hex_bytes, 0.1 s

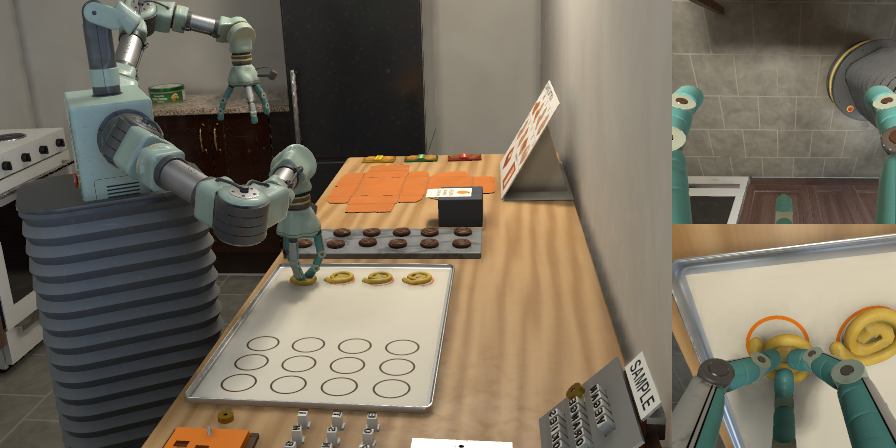R -115 626 1621, 0 100 0, 68 0 -73, 8, tips 0 -12 147, 10 6 147, -11 6 147. L -291 404 2367, 0 100 0, 34 0 -94, 142, tips 0 82 147, 71 -41 147, -71 -41 147. Base. Camera 651, -2 31 95, 100 7 0

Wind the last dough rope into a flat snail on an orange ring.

81F7EA8018017FE54AF13800800800800800800800800800800800800800800800000800800800800800800800800800800800800
